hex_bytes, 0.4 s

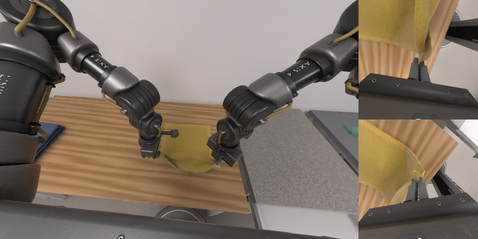R 155 476 201, 0 100 -4, 62 -3 -79, 4. L -100 476 229, -1 100 -4, -10 -4 -99, 3. Base. Head 5 48. Camera 827, 0 74 67, 100 0 0

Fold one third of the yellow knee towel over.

79986E8B277E77E802FBA8008998B374E7F8800FFF800800800800800
